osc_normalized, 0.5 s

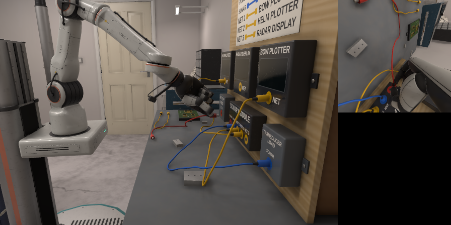R 662 -162 965, 75 -38 -53, 22 91 -34, 2, tips 24 49 154, 26 80 157, 9 64 89, -14 60 79, -31 59 72. Base. Camera 448 -959 1175, 5 97 -23, 100 -5 -1

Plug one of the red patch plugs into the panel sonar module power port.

[0.042, 0.024, 0.104, -0.030, 0.056, 0.154, 1.00, 0.000, 0.000, 0.000, 0.000, 0.000, 0.000, 0.000, 0.000, 0.000, 0.000, 0.000, 0.000, 0.000, 0.000, 0.000, 0.000, 0.000, 0.000]
